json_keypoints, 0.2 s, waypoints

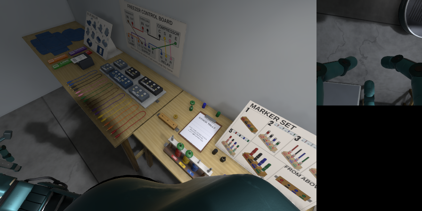R 516 332 987, 0 0 -100, -98 20 0, 45, tips 0 -31 152, 26 15 152, -26 15 152. Base. Head -35 52. Camera 95 -43 1526, 50 -35 -79, -57 -82 0
{"arm": {"points": [516.4, 331.4, 1107.1, 547.9, 325.1, 987.1, 484.5, 337.9, 987.2], "thumb": [0.0, -30.9, 151.9], "index": [26.5, 15.3, 152.2], "middle": [-26.3, 15.2, 152.3]}, "base": [0.0, 0.0, 0.000], "head": [-0.610, 0.907]}

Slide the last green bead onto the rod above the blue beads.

{"arm": {"points": [513.9, 331.4, 1108.4, 545.7, 325.2, 988.4, 482.3, 337.9, 988.4], "thumb": [0.0, -31.0, 151.9], "index": [26.5, 15.4, 152.2], "middle": [-25.9, 15.0, 152.3]}, "base": [33.2, 0.0, 0.002], "head": [-0.608, 0.907]}
